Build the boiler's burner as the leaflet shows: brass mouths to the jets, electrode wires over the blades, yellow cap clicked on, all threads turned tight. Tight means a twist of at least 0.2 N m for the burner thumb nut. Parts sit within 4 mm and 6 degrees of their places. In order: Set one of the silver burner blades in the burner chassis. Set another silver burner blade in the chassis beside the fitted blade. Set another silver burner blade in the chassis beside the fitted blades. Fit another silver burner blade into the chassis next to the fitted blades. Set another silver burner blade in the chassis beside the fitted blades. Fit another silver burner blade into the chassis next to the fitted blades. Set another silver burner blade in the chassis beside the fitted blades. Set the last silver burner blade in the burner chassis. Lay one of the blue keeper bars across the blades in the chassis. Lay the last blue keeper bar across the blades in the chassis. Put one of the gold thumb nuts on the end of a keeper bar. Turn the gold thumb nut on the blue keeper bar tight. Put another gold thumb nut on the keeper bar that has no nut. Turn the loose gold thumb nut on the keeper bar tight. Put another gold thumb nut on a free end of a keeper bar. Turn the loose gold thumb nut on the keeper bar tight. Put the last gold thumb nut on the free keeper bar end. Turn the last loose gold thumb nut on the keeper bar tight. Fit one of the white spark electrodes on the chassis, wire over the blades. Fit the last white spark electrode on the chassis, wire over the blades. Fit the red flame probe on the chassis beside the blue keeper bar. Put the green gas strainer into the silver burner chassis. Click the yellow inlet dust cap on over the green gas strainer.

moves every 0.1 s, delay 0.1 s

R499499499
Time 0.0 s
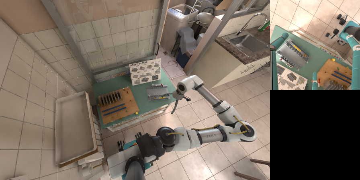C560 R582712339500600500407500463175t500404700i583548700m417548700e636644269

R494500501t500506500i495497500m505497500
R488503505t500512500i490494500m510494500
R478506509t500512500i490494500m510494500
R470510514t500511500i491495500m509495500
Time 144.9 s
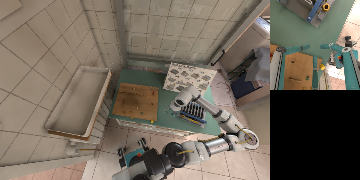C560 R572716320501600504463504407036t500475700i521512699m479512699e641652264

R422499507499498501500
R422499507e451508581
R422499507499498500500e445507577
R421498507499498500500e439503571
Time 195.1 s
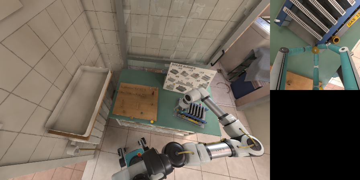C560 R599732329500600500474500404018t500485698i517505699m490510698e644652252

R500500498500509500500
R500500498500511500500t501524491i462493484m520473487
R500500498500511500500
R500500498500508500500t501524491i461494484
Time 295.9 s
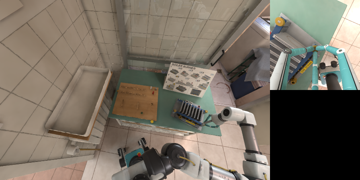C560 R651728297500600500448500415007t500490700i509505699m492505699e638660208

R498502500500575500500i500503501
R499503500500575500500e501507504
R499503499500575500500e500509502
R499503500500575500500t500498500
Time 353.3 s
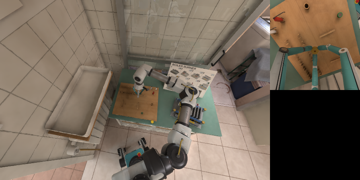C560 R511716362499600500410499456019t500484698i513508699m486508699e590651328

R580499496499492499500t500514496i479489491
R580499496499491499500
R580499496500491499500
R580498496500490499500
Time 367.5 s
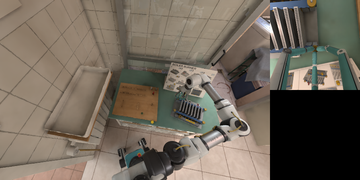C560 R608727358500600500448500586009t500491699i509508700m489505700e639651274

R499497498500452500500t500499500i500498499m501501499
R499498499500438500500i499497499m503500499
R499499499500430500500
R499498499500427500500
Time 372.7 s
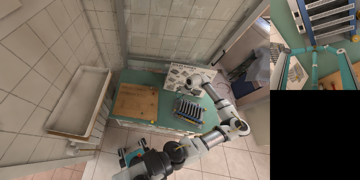C560 R608727359500600500402500479008t500488700i509505699m491504699e639651275

R500504499500575500500t500502500
R500504499500573500500t500502499
R500504499499565500500i500504501m499500501
R499504499499554500500t500502499i500504501
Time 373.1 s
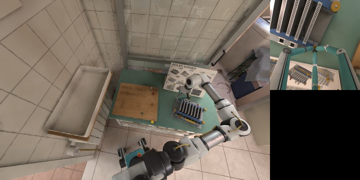C560 R608728359500600500421500561008t500489700i509505699m491505699e639650275

R499504499500535500500
hold
Rt500503499m498500501
Ri501504501
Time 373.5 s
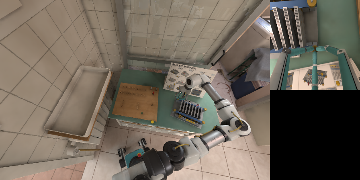C560 R608728359500600501450499586008t500489699i508506699m491505699e639650274

Ri501503501
R499503499
R499500499m498501501
R499496499499498500500i502502501
R499496499499486500500t500501500
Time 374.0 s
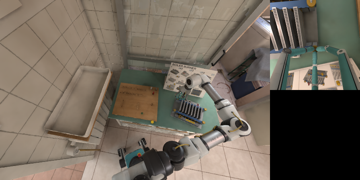C560 R608727358500600500450500586007t500491699i508507699m491505699e639650274

R499496499500470500500t500499501i502500501
R500497499500452500500t500498501i500498500m501500500e501504500
R500497499500438500500i499497499
R499498499500430500500
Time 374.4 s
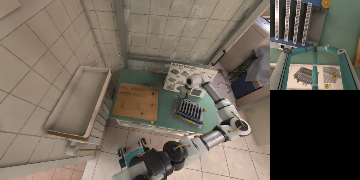C560 R607727358500600500415500553009t500490700i510506700m490506700e638651274

R499499499500427500500
R499499498501427500500
R499499498501426500500
R499499498500426500500
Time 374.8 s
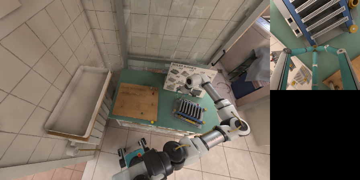C560 R607727358500600500402500480009t500490700i509505699m491505700e638651274

R499499499500426500500
R499499499500426500500
R500498499500426500500
R500498499500426500500e501504500
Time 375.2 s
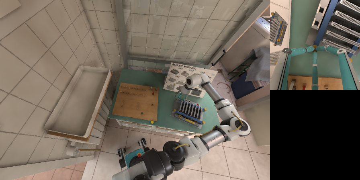C560 R607727358500600500453500412009t500490700i509505699m491505700e638650274

R499499499500427500500
R499499499500426500500
R499499499500426500500
R499498499500426500500
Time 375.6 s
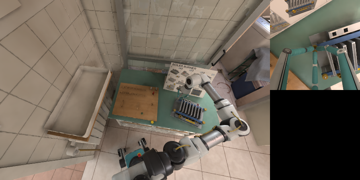C560 R607727358500600500538500407009t500490700i509505699m491505700e638651274

R499498499500426500500
R499499498500426501500
R500499498500426501500
R500499499500427501500
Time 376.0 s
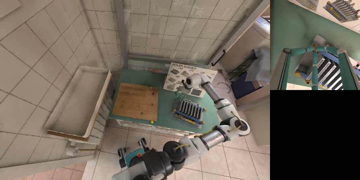C560 R607727358500600500595500470009t500490700i509505699m491505700e638651274

R500498499500427500500
R499498499500426500500e501504500
R499499498500426500500
R499499499500426500500
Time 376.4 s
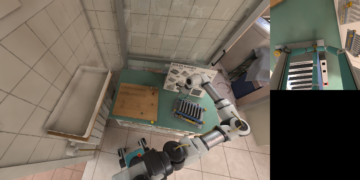C560 R607727358500600500584500554009t500490700i509505699m491505700e638650274

R499499499500428500500
R499499499500436500500
R499499499500448500500
R500502499500467500500
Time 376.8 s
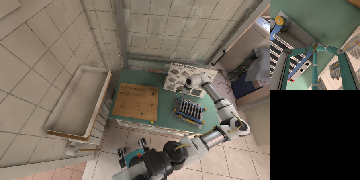C560 R607727358500600500518500598009t500490700i509505699m491505700e638651274

R499505499500486500500
R499505498500509500500
R499504498500529500500m501500500
R499504499500549500500
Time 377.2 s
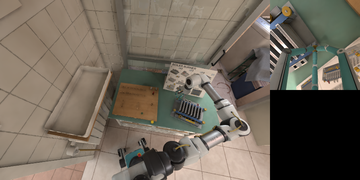C560 R608728359500600500505500600008t500490699i509505699m491505699e638651275

R499504499500563500500
R499504499500571500500
R499504499500574501500
R499504499500575501500e501504500
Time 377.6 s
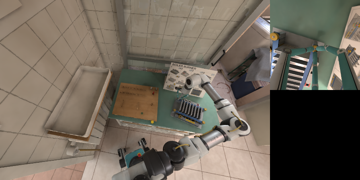C560 R608728359500600500569500572008t500490699i509505699m491505699e638650275

R499504499500575500500i499500501
R499504499500575500500
R499504499500575500500t500499501
R499504499500575500500
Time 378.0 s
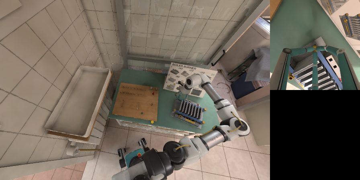C560 R608728359500600500600500493008t500490699i509505699m491506699e639651275

R499504499500575500500
R499504499500576500500
R499504499500576500500t500498500
R499505499500575500500t500497500
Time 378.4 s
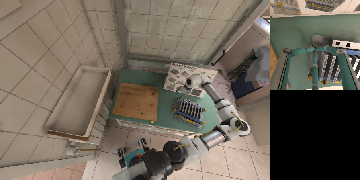C560 R608728359500600501558501418007t500491700i509505699m491506699e639650274

R499504499499575500500i500501501m500498501
R499504499500575500500e500503502
R499504500500575500500i500502501e499504503
R500505500500575500500t500501500e500505502
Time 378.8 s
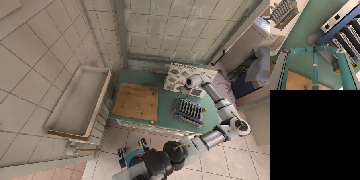C560 R608728359500600500474500403009t500488699i509504699m492506699e639650275

R500505499500575500500m499498500
R500505499500575500500i499503500
R500505499500575499500t500501500i499503501
R500504499499575500500m498498501
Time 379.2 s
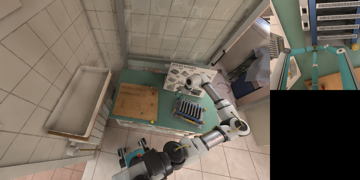C560 R608728359500600501409500458008t500489699i509504699m492506699e639651275

R500504499499576500500
R500505499500576500500t500502500
R500505499500574499500i500503501
R500505499500565499500i500504501
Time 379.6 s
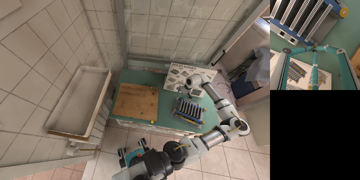C560 R608728359500600500410500543008t500489700i509504699m492506699e639651275

R500505499500553500500
R500505499500534500500
R500505499500518500500m498497501
Rt500502500
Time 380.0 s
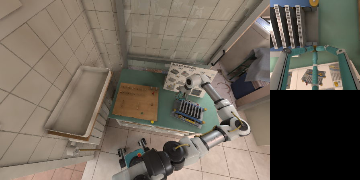C560 R608728359500600500447500585008t500489700i509505699m492506700e639650275

hold
Rt500503499m497497500
R500504499
R500500499
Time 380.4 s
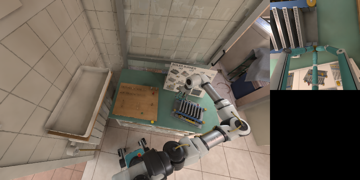C560 R608728359500600500450500586008t500489700i509505699m491505699e639650275

R500497499500498500500
R499496500500486500500
R499496499500471500500t500499500m501501500
R499497499500453500500i500499500m502502500
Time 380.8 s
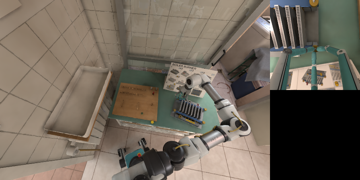C560 R608727358500600500442500582008t500492699i509508700m489503699e638650274

R499498498500440500500i500497499m502502500
R499499498500432500500t500499500e501504500
R499499499500429500500
R499499499500428500500
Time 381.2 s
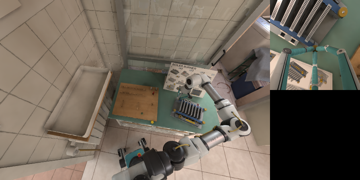C560 R607727358500600500403500525008t500490699i509505699m491505699e638650274

R499499499500428500500
R499499498500428500500
R499498499500428500500
R500498499500428500500
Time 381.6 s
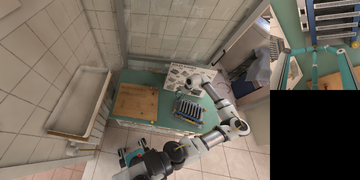C560 R607727358500600500417500444008t500490699i509505699m491505699e638651274

R499498499500428500500
R500499498500429500500
R499499498500429500500
R499499499500428500500
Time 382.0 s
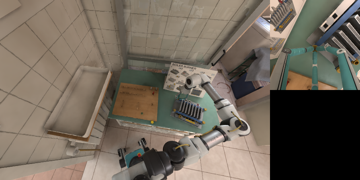C560 R607727358500600499488499401008t500490699i509505699m491505699e638650274

R499499499500428500500e501504500
R499499499500428500500
R500498499500428501500
R499498499500428501500
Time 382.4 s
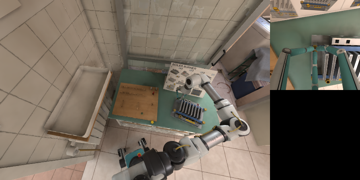C560 R607727358500600500567500426008t500490699i509505699m491505699e638651274

R499499499500430501500
R499499499500437500500
R500499498500449500500
R500502499500468500500
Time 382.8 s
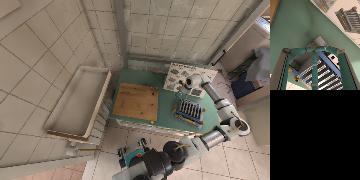C560 R607727358500600500600500503008t500490699i509505699m491505699e638651274

R500505498500486500500
R499505499500509500500
R499504499500527500500
R499504499500546500500t500500501
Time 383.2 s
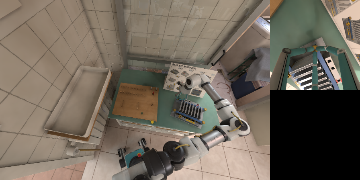C560 R608728359500600500600500509007t500490699i509505699m491505699e638651275

R499504499500559500500t500502499i497499499m503498499
R499504499500567500500t500506498i492496497m508495497
R500504499500570500500t500507497i489494496m510493496e501504500
R499504499500571500500t500506498i490495497m510493497
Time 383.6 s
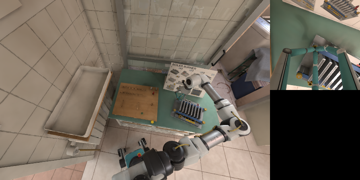C560 R608728358500600500584500445001t500494698i505503697m494506698e638650275

R499503500500571499500t500502500i496499499m505495499
R499503500500570499500i496499499m504494499
R499503500500570499500t500497501i501503501m497497501
R500503499500571500500i501503501m496498501
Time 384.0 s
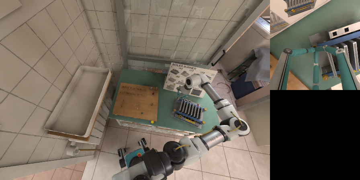C560 R608728359500600500517500401000t500495697i506501697m498506697e639651275

R500504499500571500500t500496502
R500504499500571500500
R500504499500570500500t500499501i499502501m498497501
R500504499500571500500t500498501i499502501
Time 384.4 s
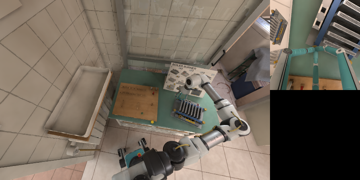C560 R608728359500600500439500421000t500494698i506501698m496505698e639651275

R500504499500571500500i500502501m498498501
R500504499499571500500i500503501m497498501e500504502
R499504499499570500500e499504503
R499504498499570500500t500497501i501504501e500505502
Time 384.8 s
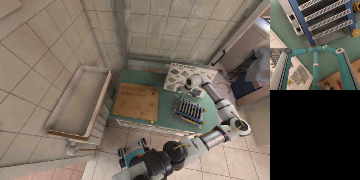C560 R608728359500600500400500491000t500494698i506501698m497505698e639650274

R499504498500569499500
R500505498500562499500m496499501
R500505498500551500500
R500505498499533500500m496498501
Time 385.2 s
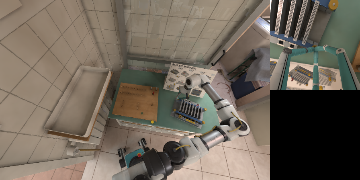C560 R608728359500600501422500563000t500493698i507501698m497505698e639651275

Rt500499501i498502501m498498501
Rt500501500i497501500m500497500
R499504499500502500500i496501500m501497500
Ri497501500m500497500
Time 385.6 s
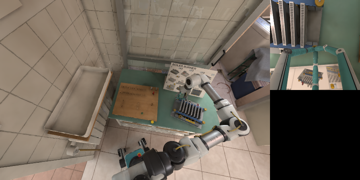C560 R608728359500600500437500577000t500493698i507501698m496505698e639651275

R499505499500502500500t500500501i498502500m500498500
R500505499500509500500t500499501i499502501m499498501
R500504499500516500500m499499501
R499503499500515500500t500498501i500503501m498499501
R499501498
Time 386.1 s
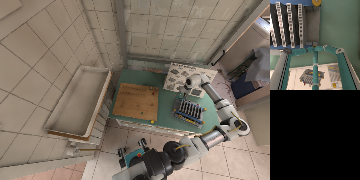C560 R608728359500600500443500582000t500493698i507500698m496505698e639651275

R499501498500504500500m497499501
hold
Rt500498501i501503501m497499501
hold
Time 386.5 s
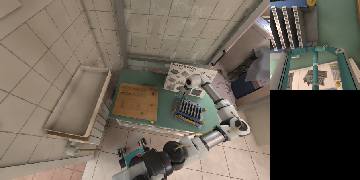C560 R608728359500600500450500586000t500493698i506501698m496505698e639651274

Ri501503501m497500501
Rt500497501m497500501
R500498499t500494501i504504501m494502501
R500496499499498500500t500489501i509507501m489505501
R500496499500486500500t500486501i512508501m487507501
R499496499500471500500i510506500m490505500
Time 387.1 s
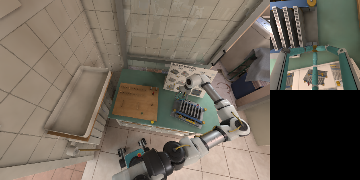C560 R608728358500600500448500586017t500484699i512507699m488508699e638651274

R499497498500453500500t500495500i505503500
R499498498500440500500
R499499499500431500500
R499499499500428500500
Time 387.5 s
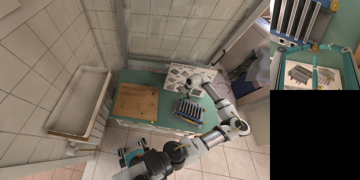C560 R607727358500600500411500545033t500477699i520511699m480511699e638650274

R499498499500428500500
R499498499500429500500
R499498499500437500500
R500500498500449500500
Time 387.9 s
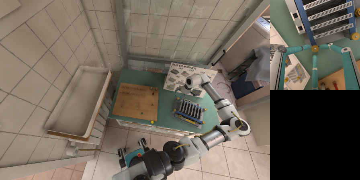C560 R607727358500600500407500463033t500477699i520511699m480511699e638650274

R500504498500468500500
R500507498
R499508498
R499506499
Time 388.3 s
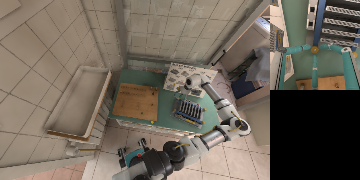C560 R607729358500600500427500432033t500477699i519511699m480511699e638650274

Re500504502
hold
hold
hold
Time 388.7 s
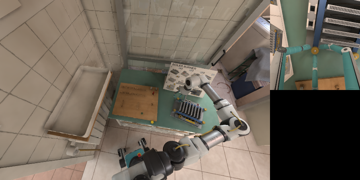C560 R607730358500600500427500432033t500477699i519511699m480511699e638651274

hold
Rt500503500i498499500m502499500
Rt500505500i496498500m503498500
Rm503498500
R499498499t500505500i496498500m503498500
Rt500504500i496498500m503498500
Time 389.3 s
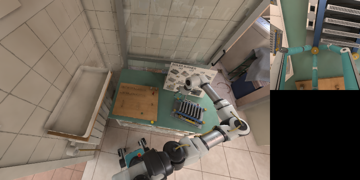C560 R607730358500600500427500432026t500482699i516510699m483510699e638651274

Rt500501500m503498500
Rt500506498i494496498m506497498
Rt500518493i478487490m521488491
Rt500529488i466480482m533481483
Rt500524491i471483486m528484487
Rt500517494i479486491m521488491
R499498498500505500500
R499499498500510500500
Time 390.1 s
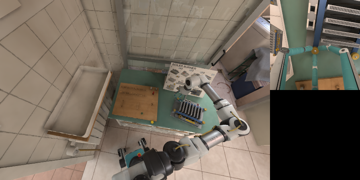C560 R607731358500600500427500432019t500485698i513509699m486508698e638651274

R499500498500515500500m522488491
R499500498500516500500
R499500498500517500500t500519493i475486489m523486490
R499500498500515500500t500522492i471486487m525483488
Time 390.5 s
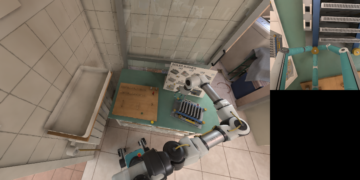C560 R607731358500600500418500443019t500485698i514507699m487509698e638651274

R499500498500511500500t500525490i467485485m527480486
Rt500526490i466484484m528479486
Ri466485484
hold
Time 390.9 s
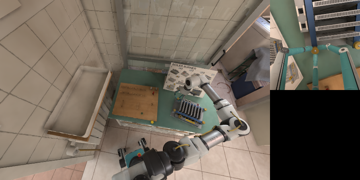C560 R607731358500600500411500455018t500485698i514506699m488509698e638651274

hold
R499500498500506500500
R499500498500510500500t500525490i466485484m527479486
R499500498500510500500
